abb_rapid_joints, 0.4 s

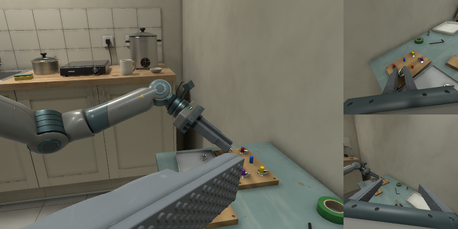R joints 31 22 -8 133 -130 74 7, 628 -113 1098, 72 66 -22, 66 -75 -6, 128. L joints 34 35 -3 72 -111 64 -44, 803 436 849, 70 -44 -56, -53 -85 0, 20. Torso joints 679. Camera 543 -151 1172, 15 93 -34, 99 -17 -2
T_ROB_R: MoveAbsJ [30.8,22.4,-8.4,133.3,-130.1,74.1,6.6], vmax, fine, tool0;
T_ROB_R: g_MoveTo 128.0;
T_ROB_L: MoveAbsJ [34.1,35.1,-3.0,72.0,-111.2,63.9,-43.8], vmax, fine, tool0;
T_ROB_L: g_MoveTo 20.0;
Set_torso [679.4];

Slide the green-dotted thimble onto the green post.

T_ROB_L: MoveAbsJ [33.7,34.7,-3.3,70.2,-110.9,62.7,-45.4], vmax, fine, tool0;
T_ROB_L: g_MoveTo 0.0;
